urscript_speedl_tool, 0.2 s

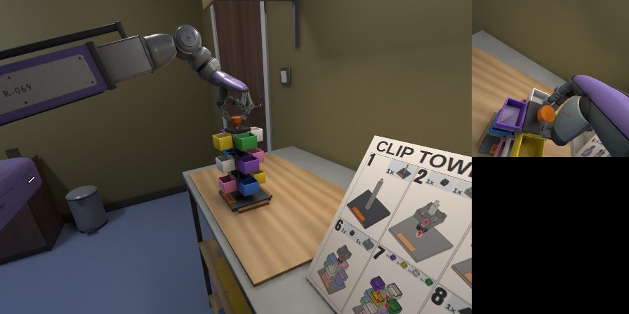R -11 121 666, -1 100 1, 99 1 16, 24, tips 14 27 122, 24 67 123, 7 67 123, -8 28 65, -17 31 57. Base. Camera 395, -3 34 94, 100 10 0

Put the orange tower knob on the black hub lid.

speedl(in_tool([-0.002, -0.001, 0.000, 0.02, 0.01, 2.10]), a=5)
rq_move(229)
set_thumb([0.000, 0.000, 0.000])
set_index([0.000, 0.000, 0.000])
set_middle([0.000, 0.000, 0.000])
set_ring([0.000, 0.000, 0.000])
set_little([0.000, 0.000, 0.000])
set_base([0.000, 0.000, 0.00])
